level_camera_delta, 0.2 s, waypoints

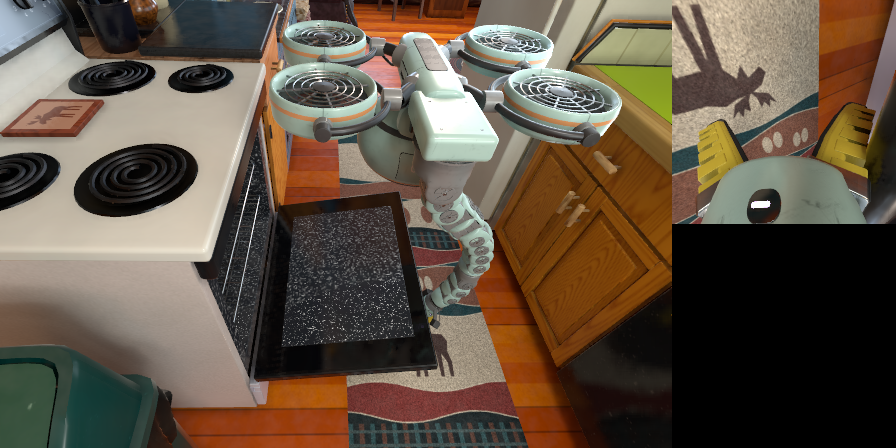R 327 1147 623, -48 88 -1, -88 -48 -1, 87. Camera 1365, 2 73 69, 100 -3 0

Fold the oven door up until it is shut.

R498475500500500500499
